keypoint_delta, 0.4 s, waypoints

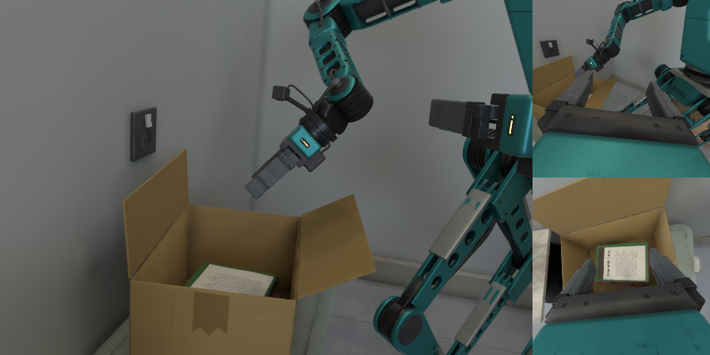R 7 235 793, -66 75 -2, 8 10 99, 94. L 236 55 502, -16 7 98, 99 -2 16, 94. Camera 811, 2 27 96, 100 -9 0

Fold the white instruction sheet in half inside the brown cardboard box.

R445551448536540519561527517 L500500500
